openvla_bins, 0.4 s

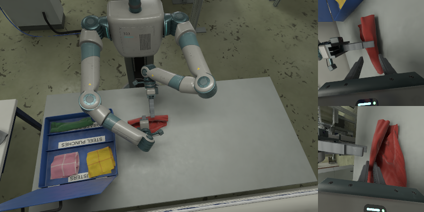R -93 81 1207, -11 -40 91, 5 91 40, 16. L -42 44 1189, 6 94 35, -11 -34 93, 60. Base. Camera 2045, 4 -45 -89

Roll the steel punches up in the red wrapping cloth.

127 128 128 132 128 128 16 123 126 130 122 128 128 119 128 128 128
